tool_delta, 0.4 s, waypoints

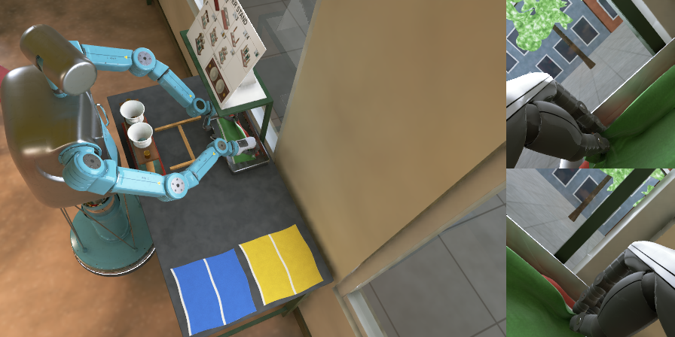R 153 1457 934, 39 90 17, 83 -43 35, 0, tips 14 28 123, 20 41 122, 5 41 122. L 68 1460 1105, 39 90 17, -83 43 -35, 0, tips 17 -39 125, 22 -52 126, 5 -49 125. Base. Camera 1500, 9 86 50, 99 -10 0

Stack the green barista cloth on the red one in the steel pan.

R501500504t503525491i498488493m501497498 L501500504500500500500t502467484i497522490m500509496 B500500500
